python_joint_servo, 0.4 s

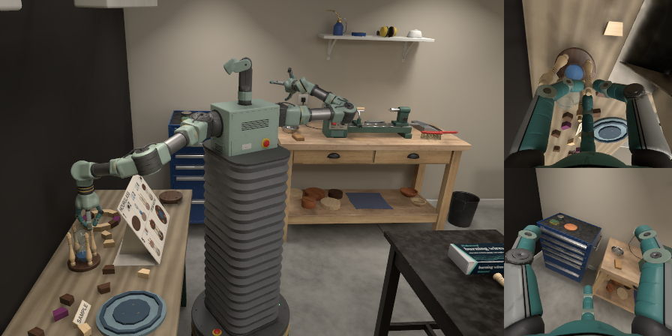R joints 94 114 -65 138 -139 57 -37, 384 -513 587, 96 -19 -19, -24 -92 -29, 142, tips 0 -82 147, 71 41 147, -71 41 147. L joints 102 125 -114 86 -123 90 -137, 57 717 161, 0 0 -100, 27 -96 0, 18, tips 0 17 144, 13 -8 145, -15 -10 145. Torso joints 498. Base. Camera -1510 1017 1014, 76 -53 -37, -56 -83 4
right.servo_j([1.648, 1.991, -1.139, 2.410, -2.423, 1.000, -0.640])
right.gripper.move(0.142)
right.move_thumb(0.000, -0.082, 0.147)
right.move_index(0.071, 0.041, 0.147)
right.move_middle(-0.071, 0.041, 0.147)
left.servo_j([1.782, 2.178, -1.995, 1.496, -2.139, 1.569, -2.398])
left.gripper.move(0.018)
left.move_thumb(0.000, 0.017, 0.144)
left.move_index(0.013, -0.008, 0.145)
left.move_middle(-0.015, -0.010, 0.145)
torso.move(0.498)
base.move(0.000, 0.000, 0.000)

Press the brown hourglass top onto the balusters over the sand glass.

right.servo_j([1.647, 1.990, -1.137, 2.409, -2.422, 1.002, -0.641])
left.servo_j([1.747, 2.189, -1.838, 1.746, -2.272, 1.632, -2.215])
left.gripper.move(0.096)
left.move_thumb(0.000, 0.061, 0.147)
left.move_index(0.051, -0.030, 0.147)
left.move_middle(-0.051, -0.030, 0.147)
